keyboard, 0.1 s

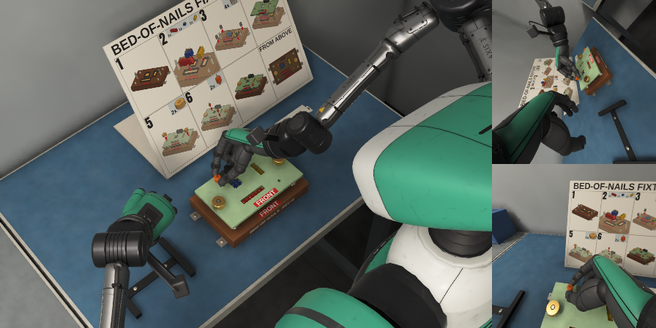R -66 1070 788, -49 82 -30, -54 -1 84, 2, tips 15 34 125, 16 57 125, 7 44 67, -10 41 59, -22 40 54. L -183 1015 630, -33 90 29, -55 7 -83, 46, tips 15 -17 124, 24 -78 126, 6 -78 126, -10 -40 66, -22 -39 60. Camera 1156, -1 80 61, 100 1 0

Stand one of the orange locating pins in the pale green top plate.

R> d1 f2 w2 x2
